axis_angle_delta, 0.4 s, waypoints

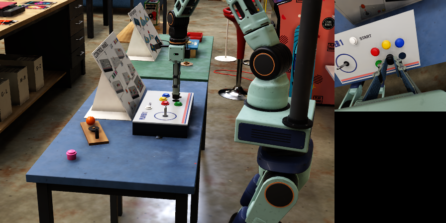R 424 -251 968, 0 0 -100, 22 -98 0, 23. Base. Camera -147 1534 1579, 30 -88 -36, -94 -33 2

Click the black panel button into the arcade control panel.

position: -0.1 0.1 -1.1; gripper: 0.0
base: 0.0 0.0 0.0
